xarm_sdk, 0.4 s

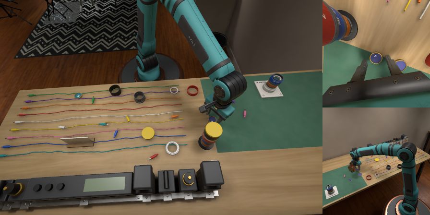R 626 365 793, 0 0 -100, -78 -63 0, 53. Base. Camera 961 160 1432, -52 -5 -85, -2 100 -5
arm.set_servo_cartesian([625.7, 364.7, 792.7, 180.0, 0.1, -51.2])
arm.set_gripper_position(409)
base.move(0.0, 0.0, 0.0)

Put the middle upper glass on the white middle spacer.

arm.set_servo_cartesian([626.1, 364.6, 781.0, 180.0, 0.1, -51.2])
base.move(-0.1, -0.1, 0.0)
